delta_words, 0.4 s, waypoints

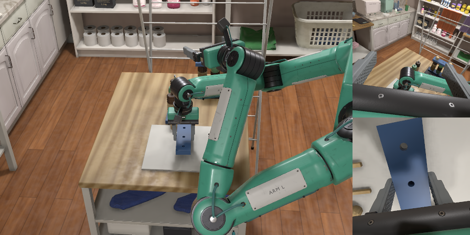R -6 1077 1393, 0 100 0, -100 0 3, 54. L 64 599 1186, -41 20 89, 91 -2 42, 110. Base. Camera 1135, -2 58 82, 100 3 0

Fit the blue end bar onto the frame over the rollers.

R right 23 up 116 away 115 cw 3 close 11 L right 0 B500500500
